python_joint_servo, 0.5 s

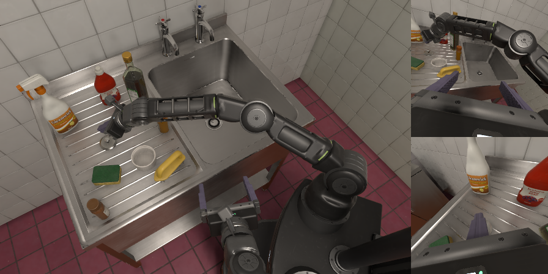R joints 4 66 29 44 -63 36 23, 871 -126 377, 73 8 -68, 11 -99 0, 0. L joints -29 -22 -8 144 47 27 101, 376 -21 533, 40 -77 -50, -86 -50 7, 110. Torso joints 570. Camera 333 254 1265, 17 -47 -87, -93 -36 1
right.servo_j([0.078, 1.160, 0.499, 0.762, -1.108, 0.621, 0.399])
right.gripper.move(0.000)
left.servo_j([-0.503, -0.376, -0.143, 2.521, 0.812, 0.474, 1.762])
left.gripper.move(0.110)
torso.move(0.570)

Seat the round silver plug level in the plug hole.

right.servo_j([0.075, 1.136, 0.468, 0.832, -1.108, 0.650, 0.459])
right.gripper.move(0.042)
